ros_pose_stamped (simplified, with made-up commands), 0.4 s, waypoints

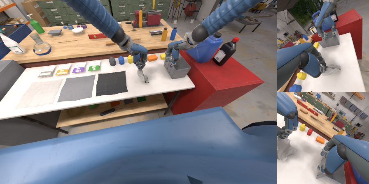R 691 -405 985, 1 0 -100, 100 1 1, 49, tips 26 38 198, 37 112 200, 7 112 199, -22 113 194. L 694 -146 976, 0 -1 -100, -53 85 -1, 0, tips 27 -69 195, 37 -93 200, 7 -86 197, -22 -87 193. Camera 94 -18 1473, 57 -11 -81, -19 -98 0
right_pose: {position: {x: 0.6906, y: -0.4050, z: 0.9849}, orientation: {x: 0.705, y: 0.709, z: 0.003, w: 0.001}}
right_gripper: {position: 0.0486}
right_thumb: {thumb_x: 0.0261, thumb_y: 0.0377, thumb_z: 0.1981}
right_index: {index_x: 0.0372, index_y: 0.1118, index_z: 0.1997}
right_middle: {middle_x: 0.0069, middle_y: 0.1124, middle_z: 0.1995}
right_ring: {ring_x: -0.0222, ring_y: 0.1131, ring_z: 0.1937}
left_pose: {position: {x: 0.6945, y: -0.1463, z: 0.9765}, orientation: {x: -0.276, y: 0.961, z: -0.006, w: 0.000}}
left_gripper: {position: 0.0000}
left_thumb: {thumb_x: 0.0274, thumb_y: -0.0695, thumb_z: 0.1948}
left_index: {index_x: 0.0370, index_y: -0.0925, index_z: 0.1998}
left_middle: {middle_x: 0.0071, middle_y: -0.0862, middle_z: 0.1972}
left_ring: {ring_x: -0.0217, ring_y: -0.0868, ring_z: 0.1934}

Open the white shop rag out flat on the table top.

right_pose: {position: {x: 0.6837, y: -0.4364, z: 0.9988}, orientation: {x: 0.706, y: 0.708, z: 0.000, w: 0.002}}
right_gripper: {position: 0.0488}
right_thumb: {thumb_x: 0.0257, thumb_y: 0.0378, thumb_z: 0.1981}
right_index: {index_x: 0.0372, index_y: 0.1117, index_z: 0.1997}
right_middle: {middle_x: 0.0067, middle_y: 0.1131, middle_z: 0.1996}
right_ring: {ring_x: -0.0222, ring_y: 0.1138, ring_z: 0.1938}
left_pose: {position: {x: 0.7207, y: -0.1777, z: 1.0558}, orientation: {x: -0.297, y: 0.955, z: -0.002, w: 0.001}}
left_thumb: {thumb_x: 0.0294, thumb_y: -0.0831, thumb_z: 0.1896}
left_index: {index_x: 0.0362, index_y: -0.0781, index_z: 0.1946}
left_middle: {middle_x: 0.0071, middle_y: -0.0841, middle_z: 0.1961}
left_ring: {ring_x: -0.0217, ring_y: -0.0857, ring_z: 0.1934}
